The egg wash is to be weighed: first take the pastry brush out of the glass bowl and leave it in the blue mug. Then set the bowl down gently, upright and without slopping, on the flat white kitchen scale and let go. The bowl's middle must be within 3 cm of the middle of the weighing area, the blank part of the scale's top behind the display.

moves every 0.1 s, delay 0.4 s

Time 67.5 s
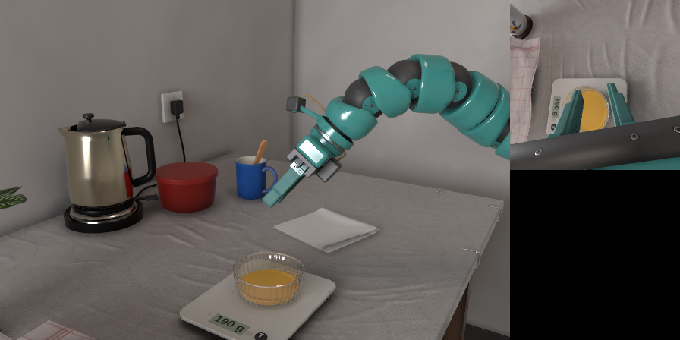C517 R507577434436576505532520593034e601545435

hold
hold
hold
hold
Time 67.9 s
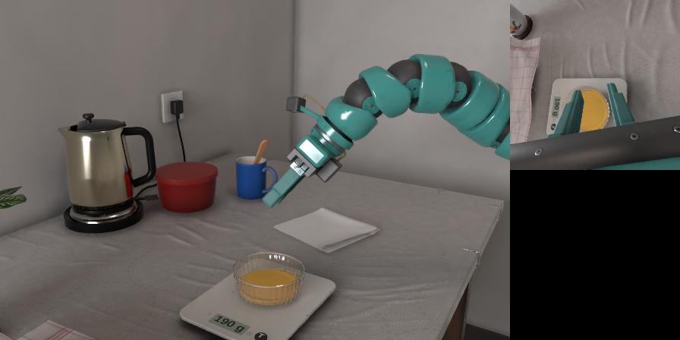C517 R507577434436576505532520593034e601545435

hold
hold
hold
hold
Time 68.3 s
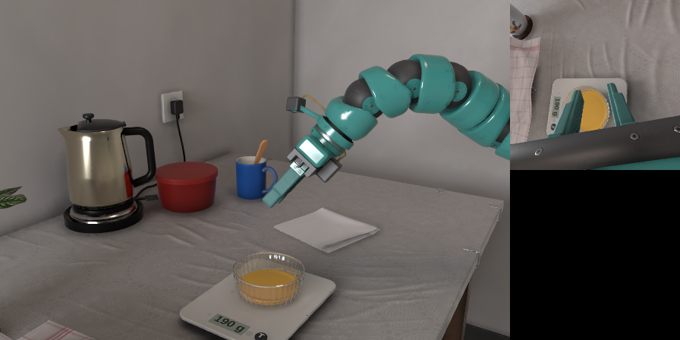C517 R507577434436576505532520593034e601545435

done
